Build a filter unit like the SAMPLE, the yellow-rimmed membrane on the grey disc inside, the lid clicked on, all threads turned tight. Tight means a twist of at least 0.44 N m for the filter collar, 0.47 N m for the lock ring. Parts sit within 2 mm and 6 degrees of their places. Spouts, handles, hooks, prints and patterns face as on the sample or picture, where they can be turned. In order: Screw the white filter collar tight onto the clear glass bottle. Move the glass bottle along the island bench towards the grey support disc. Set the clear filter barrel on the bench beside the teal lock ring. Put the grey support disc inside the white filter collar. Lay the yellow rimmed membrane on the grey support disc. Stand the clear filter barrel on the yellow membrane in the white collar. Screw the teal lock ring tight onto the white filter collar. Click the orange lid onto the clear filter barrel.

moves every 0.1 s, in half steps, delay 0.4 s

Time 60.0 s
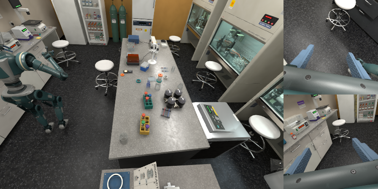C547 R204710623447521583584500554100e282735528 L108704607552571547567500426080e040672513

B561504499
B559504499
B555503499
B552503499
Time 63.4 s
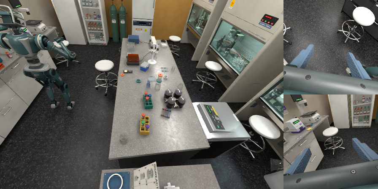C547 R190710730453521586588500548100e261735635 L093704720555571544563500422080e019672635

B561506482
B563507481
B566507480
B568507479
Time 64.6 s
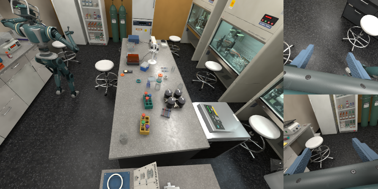C547 R203710803468521593595500532100e256735697 L105704809562571534548500412080e018672739

B573508478
B572508478
B570507478
B568507479
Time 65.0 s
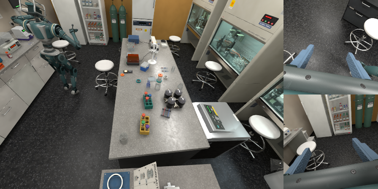C547 R211710831475521594597500526100e257735721 L114704845564571529542500409080e022672780

B567507479
B565507480
B562506481
B559506482
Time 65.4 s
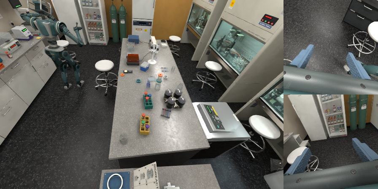C547 R221710858481521596598500519100e260735745 L125704878566571525536500407080e029672820

B555506483
B553506484
B549506485
B545505486
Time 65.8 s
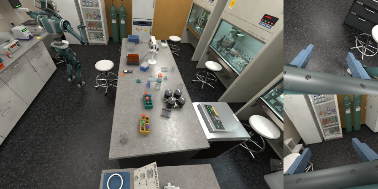C547 R232710882487521597599500513100e263735767 L138704908567571521530500405080e038672855

B541504487
B537504488
B533504490
B529503491
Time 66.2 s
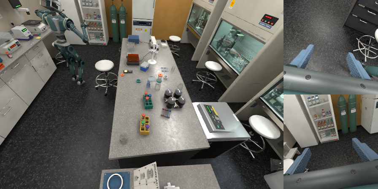C547 R242710901492521597600500508100e267735784 L149704931568571518525500403080e047672884

B524503493
B519502494
B514502496
B509501497
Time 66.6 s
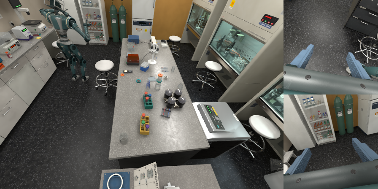C547 R250710914496521598600500504100e271735797 L158704948569571515521500402080e054672904

B504501498
B502500499
B505501498
B510501496
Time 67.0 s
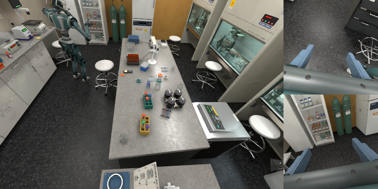C547 R254710921497521598600500503100e273735803 L163704956569571514520500402080e058672915

B515502493
B519503491
B524503489
B528503487
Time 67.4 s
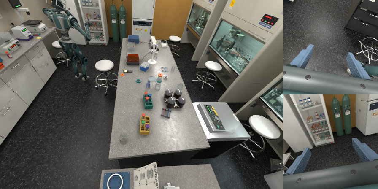C547 R255710921498521598600500502100e273735804 L164704957569571514519500402080e059672917

B533504485
B537505482
B541505480
B545505479
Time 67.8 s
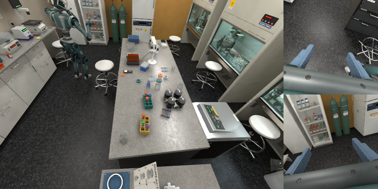C547 R259710927501521598600500499100e275735809 L169704965570571512517500401080e064672927

B548506478
B552506476
B555507474
B559507472
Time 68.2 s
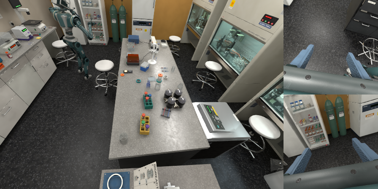C547 R269710937506521598600500494100e278735818 L181704980570571508511500401080e074672948

B561507471
B563507470
B566507469
B567507468
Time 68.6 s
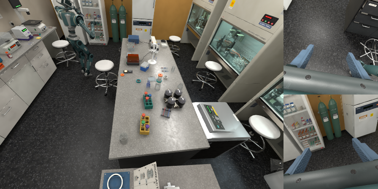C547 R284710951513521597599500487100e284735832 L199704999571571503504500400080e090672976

B569508467
B571508467
B573508466
B573508466
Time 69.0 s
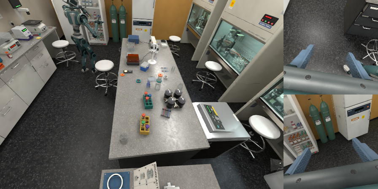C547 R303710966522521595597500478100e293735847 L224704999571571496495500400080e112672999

B573508465
B574508465
B574508465
B574508465
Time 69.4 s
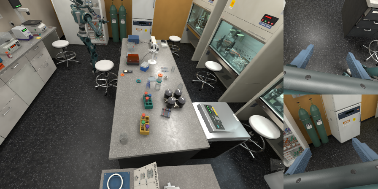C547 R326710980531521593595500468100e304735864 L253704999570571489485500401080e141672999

B573508465
B572508466
B570507467
B568507468
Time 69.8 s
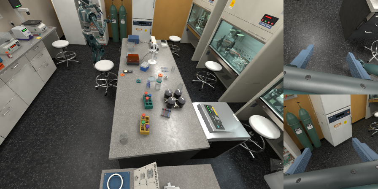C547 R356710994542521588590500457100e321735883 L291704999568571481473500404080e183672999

B567507469
B566508469
B563508470
B560507472
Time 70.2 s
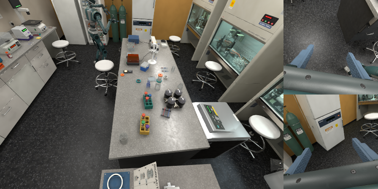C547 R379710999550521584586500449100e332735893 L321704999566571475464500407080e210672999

B557506474
B554506474
B550506476
B547506478
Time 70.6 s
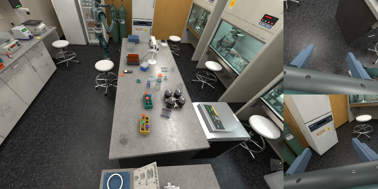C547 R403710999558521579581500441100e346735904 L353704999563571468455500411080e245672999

B543505480
B539505481
B534504484
B530504486
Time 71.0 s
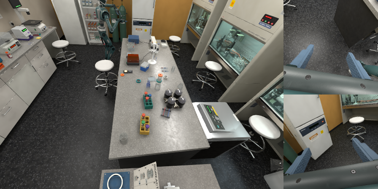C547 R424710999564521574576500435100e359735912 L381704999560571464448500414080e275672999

B526503488
B521503490
B517502492
B512502494
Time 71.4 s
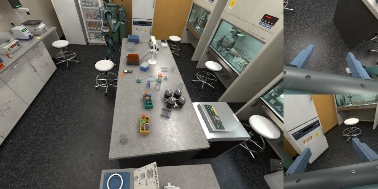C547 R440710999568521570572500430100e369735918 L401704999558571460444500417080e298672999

B508501496
hold
B503501498
B506503496
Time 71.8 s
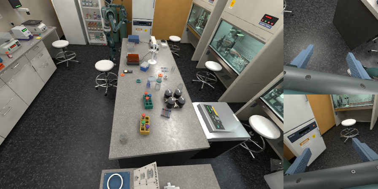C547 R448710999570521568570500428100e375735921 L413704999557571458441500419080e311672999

B510505493
B515506491
B520508488
B525510485
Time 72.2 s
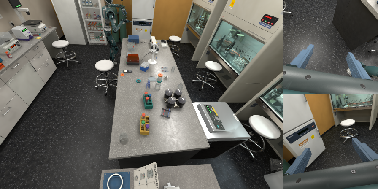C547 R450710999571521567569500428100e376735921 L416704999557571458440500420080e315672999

B528511482
B532512479
B536514476
B540516475
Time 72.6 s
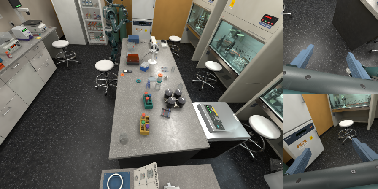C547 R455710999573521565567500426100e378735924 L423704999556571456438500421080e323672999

B543517473
B547518470
B550519468
B553521466
